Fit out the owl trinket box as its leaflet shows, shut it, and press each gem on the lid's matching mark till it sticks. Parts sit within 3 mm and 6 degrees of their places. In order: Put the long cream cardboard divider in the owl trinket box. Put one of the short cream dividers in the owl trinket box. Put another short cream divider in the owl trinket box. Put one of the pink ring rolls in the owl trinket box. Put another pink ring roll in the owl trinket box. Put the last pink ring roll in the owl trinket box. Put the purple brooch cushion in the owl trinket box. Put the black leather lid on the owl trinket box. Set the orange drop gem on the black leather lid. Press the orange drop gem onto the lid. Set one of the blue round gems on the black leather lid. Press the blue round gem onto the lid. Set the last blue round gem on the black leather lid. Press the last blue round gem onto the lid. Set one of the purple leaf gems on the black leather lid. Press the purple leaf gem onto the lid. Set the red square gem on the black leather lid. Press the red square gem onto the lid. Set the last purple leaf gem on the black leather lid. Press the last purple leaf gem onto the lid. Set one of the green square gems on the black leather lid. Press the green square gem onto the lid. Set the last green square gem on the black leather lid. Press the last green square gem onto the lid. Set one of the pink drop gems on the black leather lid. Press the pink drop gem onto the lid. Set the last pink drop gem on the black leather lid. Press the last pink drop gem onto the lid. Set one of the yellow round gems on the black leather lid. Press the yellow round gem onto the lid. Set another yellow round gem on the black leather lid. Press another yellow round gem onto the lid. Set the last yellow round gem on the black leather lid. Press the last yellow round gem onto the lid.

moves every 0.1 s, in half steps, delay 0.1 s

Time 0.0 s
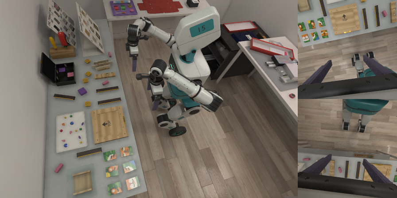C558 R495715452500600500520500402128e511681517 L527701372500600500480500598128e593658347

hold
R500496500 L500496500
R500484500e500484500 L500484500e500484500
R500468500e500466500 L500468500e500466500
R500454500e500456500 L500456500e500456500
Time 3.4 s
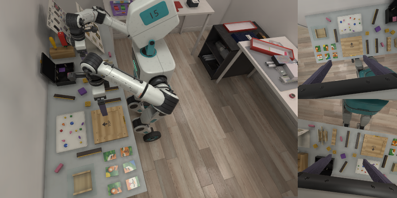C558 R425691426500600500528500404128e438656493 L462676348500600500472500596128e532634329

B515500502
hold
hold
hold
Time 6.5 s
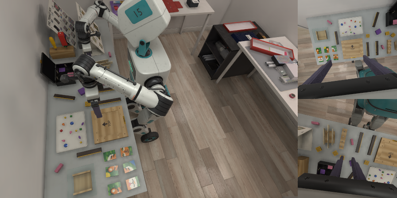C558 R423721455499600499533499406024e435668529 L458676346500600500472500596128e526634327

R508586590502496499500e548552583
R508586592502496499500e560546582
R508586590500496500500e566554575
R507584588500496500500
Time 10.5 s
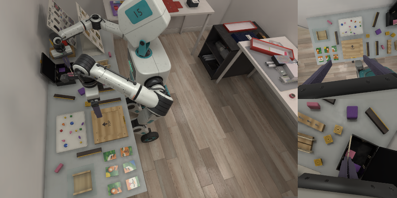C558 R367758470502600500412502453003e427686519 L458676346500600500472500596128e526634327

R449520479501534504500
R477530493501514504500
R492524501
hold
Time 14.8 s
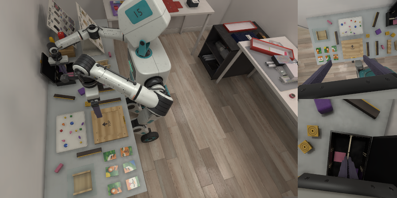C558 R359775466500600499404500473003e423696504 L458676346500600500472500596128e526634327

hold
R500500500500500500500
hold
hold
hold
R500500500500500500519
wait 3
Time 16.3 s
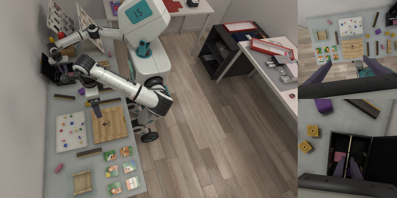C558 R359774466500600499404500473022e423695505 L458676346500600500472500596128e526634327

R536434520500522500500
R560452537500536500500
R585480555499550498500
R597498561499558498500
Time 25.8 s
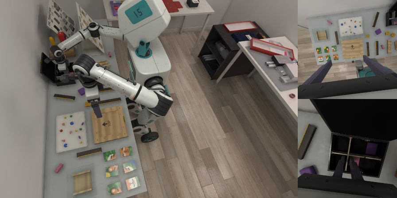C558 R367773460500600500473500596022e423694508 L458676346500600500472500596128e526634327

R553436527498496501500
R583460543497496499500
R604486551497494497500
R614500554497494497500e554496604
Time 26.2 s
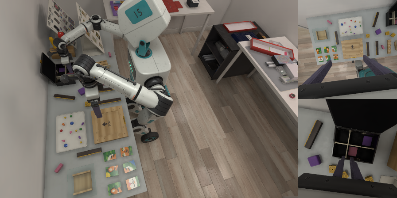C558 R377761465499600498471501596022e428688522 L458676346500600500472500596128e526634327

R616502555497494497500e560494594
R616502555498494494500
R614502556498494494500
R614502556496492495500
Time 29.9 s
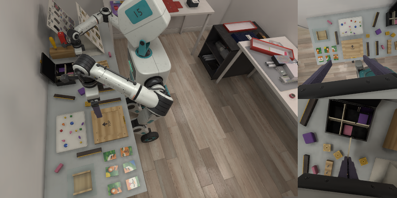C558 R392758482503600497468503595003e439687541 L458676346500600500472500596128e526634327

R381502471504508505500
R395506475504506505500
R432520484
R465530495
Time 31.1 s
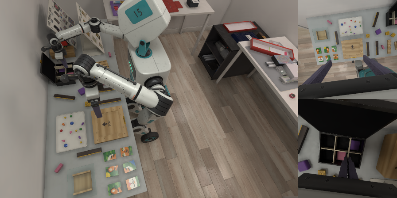C558 R363763475503600501473500596003e425690514 L458676346500600500472500596128e526634327

R500510500
R500506500
R498504501501500502500
R496504499
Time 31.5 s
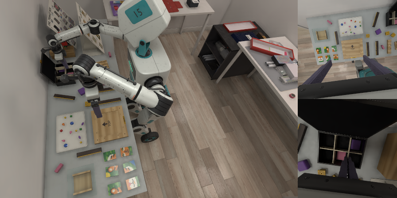C558 R363765475505600501473500596003e424691511 L458676346500600500472500596128e526634327

R493502498
R495502497499500503500
R497504499498500507500
R500506500498500507500
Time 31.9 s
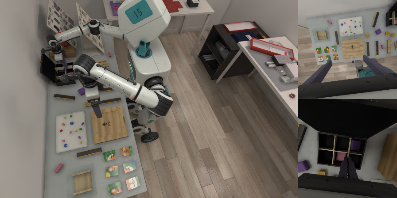C558 R362766475504600501474500596003e424692511 L458676346500600500472500596128e526634327

R500506500497500505500e505494517 Le498500501
hold
R499500498501500502500
R499500498
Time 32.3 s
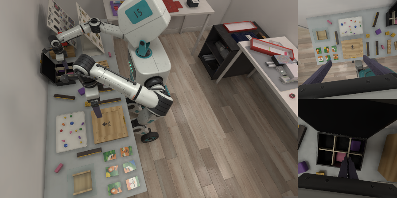C558 R362767475500600500474500596003e425691515 L458676346500600500472500596128e526634327

hold
R500500500498500501500
hold
R499502503
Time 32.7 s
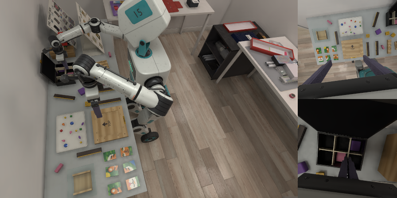C558 R362767475500600500474500596003e425691515 L458676346500600500472500596128e526634327

R499504503
R499506503
R498510501
R500512500
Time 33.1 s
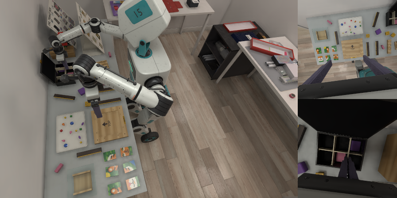C558 R362767475500600500474500596003e425691515 L458676346500600500472500596128e526634327

R500512500
R500510500
R500510500
R500510500
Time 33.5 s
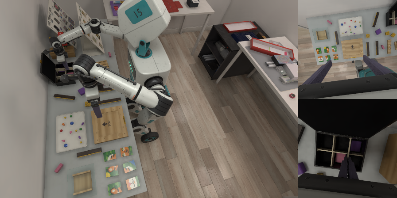C558 R362770475500600500474500596003e425692515 L458676346500600500472500596128e526634327

R500512500
R500512500
R500512500
R500510500
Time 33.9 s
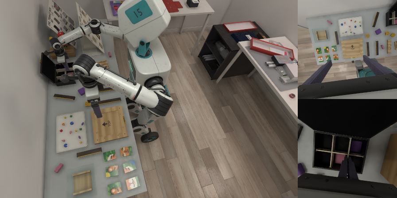C558 R362772475500600500474500596003e425693515 L458676346500600500472500596128e526634327

R500510500
R500510500
R500510500
R500510500
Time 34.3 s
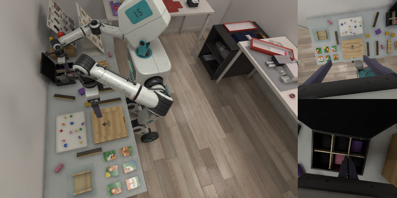C558 R362774475500600500474500596003e425694515 L458676346500600500472500596128e526634327

hold
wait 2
R500504500500500500519
hold
hold
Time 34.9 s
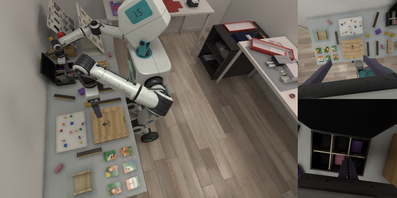C558 R362775475500600500474500596003e425695514 L458676346500600500472500596128e526634327

hold
hold
hold
R500488500
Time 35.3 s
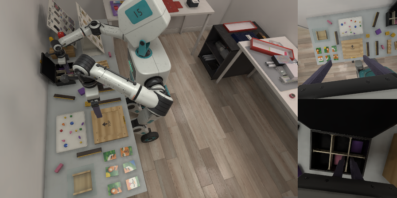C558 R362776475500600500474500596022e425695514 L458676346500600500472500596128e526634327

R500468500
R503450501
R508442506498502501500
R508454506
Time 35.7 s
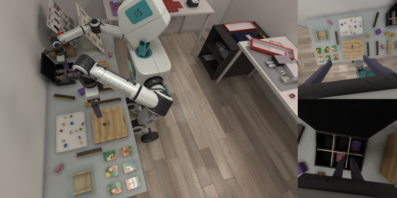C558 R363768475499600500474500596022e425692516 L458676346500600500472500596128e526634327

R505478503499502498500
hold
hold
hold
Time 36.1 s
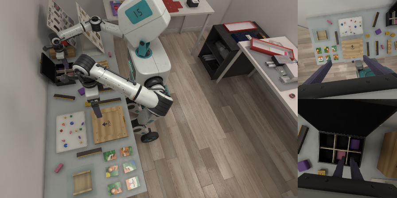C558 R363763476500600499475501597022e426689518 L458676346500600500472500596128e526634327

R528490516502506499540
R559480534503514501540
R583480549501522502540
R598488557499526498540
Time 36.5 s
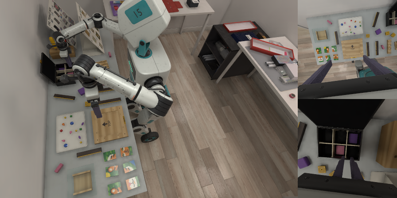C558 R372761481499600500482500598024e429688526 L458676346500600500472500596128e526634327

R606494561499528498538
R607494560499528498500e575494589
R608494562499522498500
R607496564499516496500
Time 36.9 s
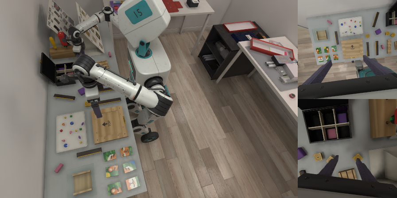C558 R395759494498600500502500600072e444687547 L458676346500600500472500596128e526634327

R604498570
R601500573501500497500
R600502575501490497500
R596504578499480498500
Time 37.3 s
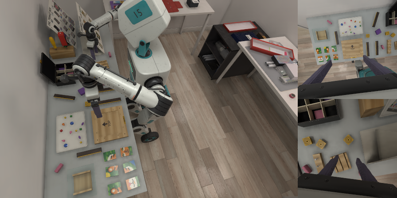C558 R417759509499600500506500600072e466691563 L458676346500600500472500596128e526634327

R594508583501470497500
R589510583501464497500
R579514577501460497500e626524506
R566518567501462497500e608522497
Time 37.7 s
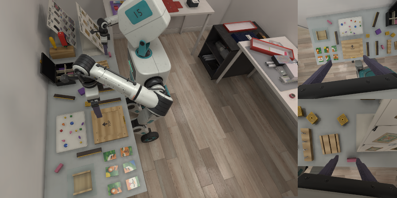C558 R437760527499600500483500598072e495696571 L458676346500600500472500596128e526634327

R541528542501476497500
R516534518501490497500
R504524505
hold
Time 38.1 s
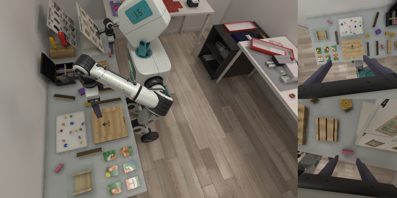C558 R444766534500600500467500595072e510699570 L458676346500600500472500596128e526634327

R500500500500500500500
hold
R497502499500500500494
R486514494
R475530489500498500500
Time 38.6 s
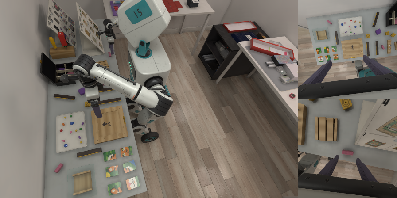C558 R444767534500600500467500595072e510699570 L458676346500600500472500596128e526634327

R478538490
R488536495
R496522499
hold
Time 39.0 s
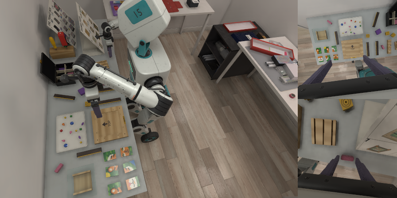C558 R440774533500600500466500594066e504697571 L458676346500600500472500596128e526634327

hold
hold
R500500500500500500481
hold
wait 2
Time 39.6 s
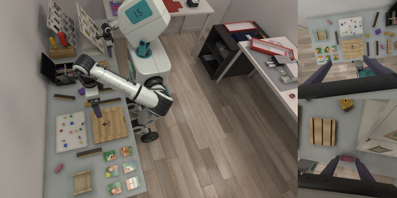C558 R440775533500600500467500594066e504697571 L458676346500600500472500596128e526634327

hold
hold
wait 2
R500474500e504508499
R497446497e502508499
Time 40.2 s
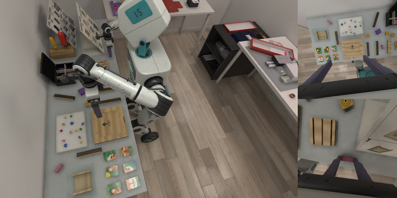C558 R440775533500600500467500594054e504697571 L458676346500600500472500596128e526634327

R489424485500496500500e484502501
R474416471500494500500e452500501
R448440443499488498500
R425474417501484497500
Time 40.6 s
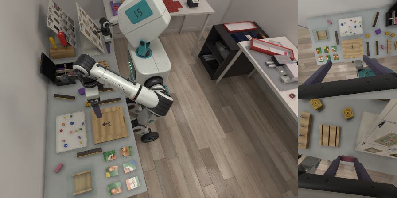C558 R437760529499600500464500593054e500698571 L458676346500600500472500596128e526634327

R413494406502484499500
R411498407499488503500
R408500410499494503500
R403500413
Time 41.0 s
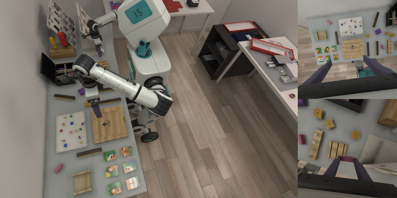C558 R419756510501600501454500589054e470691565 L458676346500600500472500596128e526634327

R402500416498502501500e395476427
R398500417499506503500e405480421
R395500422499512504500e413484412
R394502425499516503500
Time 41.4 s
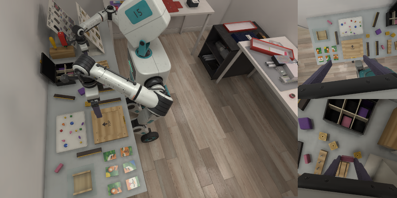C558 R398756492501600501455500589054e446686549 L458676346500600500472500596128e526634327

R391500428499518503500
R393502429499518504500
R399502434499518504500
R412506442501518504500
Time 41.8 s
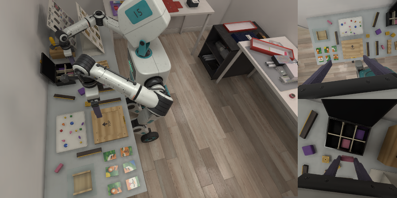C558 R375756475502600500467501594054e430685526 L458676346500600500472500596128e526634327

R443522466
R473534488501504504500
R490524501
hold
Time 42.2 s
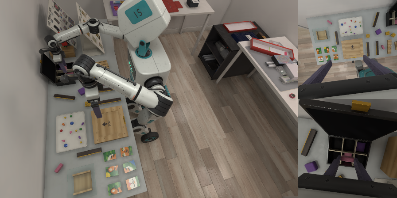C558 R363761466501600501475500597054e424688509 L458676346500600500472500596128e526634327

hold
hold
hold
hold
R498512501
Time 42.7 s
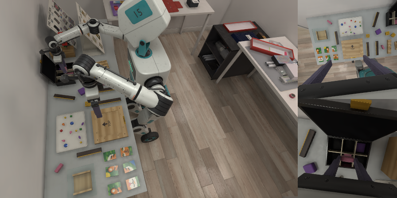C558 R362762467500600500475500597054e424689509 L458676346500600500472500596128e526634327

R498524501498498501500
R498528501
R499526503
R500526500
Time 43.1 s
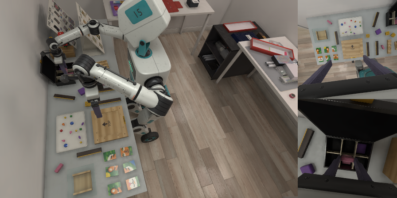C558 R362766467500600500474500597054e424691509 L458676346500600500472500596128e526634327

R500522500
R500514500
hold
hold
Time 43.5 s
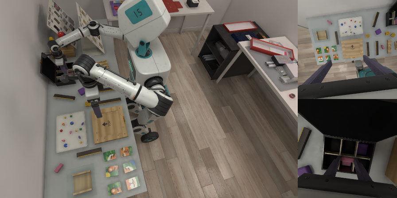C558 R362770467500600500474500597054e424693509 L458676346500600500472500596128e526634327

hold
R500498500500500500514
R500498500500500500509
hold
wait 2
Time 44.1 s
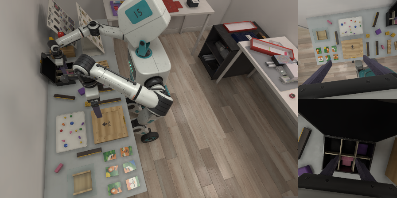C558 R362770467500600500474500597068e424693509 L458676346500600500472500596128e526634327

hold
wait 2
R500478500
R506458498500496500500
R536456495500474500500
